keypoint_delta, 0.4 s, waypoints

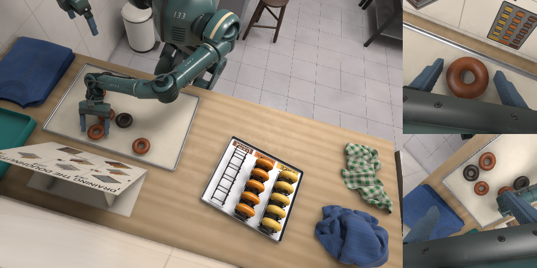R -370 631 708, 0 100 0, 78 0 -62, 110. L -366 921 415, -8 69 -72, -99 -1 11, 86. Base. Camera 1738, 8 91 41, 100 -9 0

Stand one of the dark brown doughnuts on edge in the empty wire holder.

R500500500 L500516500516499498484499502 B500500500
